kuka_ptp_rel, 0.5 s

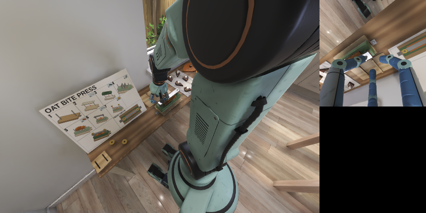R joints 32 -7 131 9 40 -55, 278 -176 143, 10 -7 -99, 96 28 8, 36, tips 0 -27 146, 23 13 146, -22 13 146. Torso joints 147. Base. Camera 27 151 628, 35 -48 -81, -81 -59 0

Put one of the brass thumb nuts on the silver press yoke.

PTP_REL {A1 -19.58, A2 -7.16, A3 7.55, A4 -4.22, A5 -6.70, A6 -12.45}
GRIP(40.3)
